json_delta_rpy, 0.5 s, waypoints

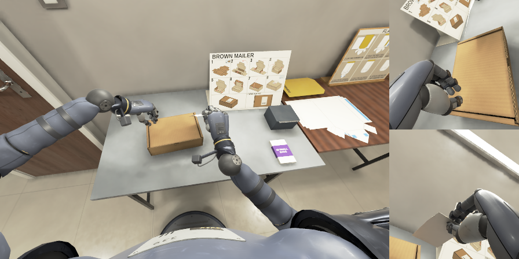R 507 -92 191, 85 18 -50, 52 -5 86, 0, tips 16 41 123, 21 51 125, 5 52 125, -12 46 120, -28 49 109. L 541 137 133, 4 -6 -100, -58 81 -7, 8, tips 15 -36 124, 21 -58 125, 4 -59 125, -12 -59 122, -28 -61 109. Base. Head -6 54. Camera 123 -8 628, 59 -6 -81, -11 -99 0

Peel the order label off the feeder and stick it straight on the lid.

{"right": {"position": {"x": 11.0, "y": 113.1, "z": 0.2}, "rotation": {"roll": 0.1, "pitch": 0.1, "yaw": 0.2}, "thumb": {"thumb_x": 1.0, "thumb_y": 11.3, "thumb_z": -4.2}, "index": {"index_x": -0.8, "index_y": -7.9, "index_z": -3.0}, "middle": {"middle_x": 0.1, "middle_y": -3.7, "middle_z": -1.8}, "ring": {"ring_x": 0.1, "ring_y": 0.6, "ring_z": 0.5}, "little": {"little_x": 0.1, "little_y": 0.0, "little_z": 0.0}}, "left": {"position": {"x": 0.1, "y": -0.2, "z": 0.5}, "thumb": {"thumb_x": 0.1, "thumb_y": 0.3, "thumb_z": 0.1}, "index": {"index_x": -0.1, "index_y": 0.7, "index_z": -0.7}, "middle": {"middle_x": 0.0, "middle_y": 0.5, "middle_z": -0.6}, "ring": {"ring_x": 0.0, "ring_y": 0.1, "ring_z": 0.0}, "little": {"little_x": 0.2, "little_y": -0.8, "little_z": 0.0}}, "base": {"forward": -0.1, "left": 0.0, "turn_left": 0.0}, "head": {"pan": 0.2, "tilt": 0.0}}
